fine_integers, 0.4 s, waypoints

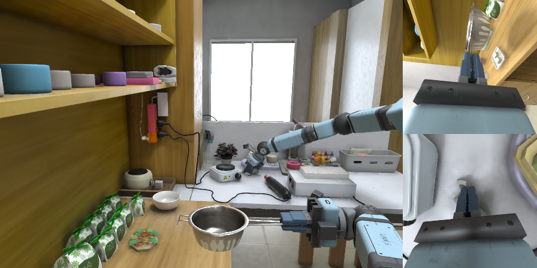R 607 -842 17, 46 -27 -84, -51 -86 0, 2. L 511 83 214, 100 9 -3, -3 0 -100, 4. Camera 595 696 535, 17 -96 -20, -98 -18 0
60683,-84175,1747,27799,-7571,8126,177,51101,8301,21397,-12708,11651,-11310,356

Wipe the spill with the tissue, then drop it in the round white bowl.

55472,-83985,1553,27772,-7580,8169,0,51083,8328,21457,-12657,11604,-11325,0
